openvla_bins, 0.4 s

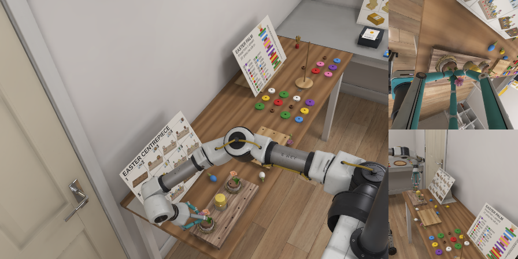R 27 353 1479, 52 29 81, 53 -85 -3, 2, tips 0 -7 199, 7 4 199, -6 4 199. Base. Camera 1388, -10 -70 -70

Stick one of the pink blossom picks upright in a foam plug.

128 128 128 128 128 128 8 128 125 128 134 130 130 122 130 129 128 128 128
